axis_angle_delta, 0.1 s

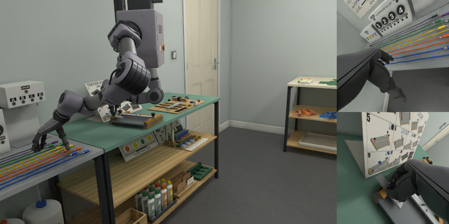R 307 -357 76, 0 1 -100, 2 -100 -1, 21, tips 14 29 124, 22 64 125, 5 66 125, -12 42 56, -27 39 52. L 321 390 133, 0 0 -100, -100 0 0, 96, tips 15 12 123, 26 -105 124, 5 -106 125, -16 -106 122, -40 -102 103. Base. Camera -267 1375 541, 11 -96 -26, -99 -10 -4

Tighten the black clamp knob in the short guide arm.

right position: -0.1 0.0 0.0; rotation: 0.00 0.00 1.00 24.4; gripper: 2.5; thumb: 0.0 -0.2 0.0; index: 0.0 0.2 0.0; middle: 0.0 0.1 0.0; ring: 0.0 0.0 0.0; little: 0.0 0.0 -0.1
left position: 0.0 0.0 0.0
base: 0.0 0.0 0.0
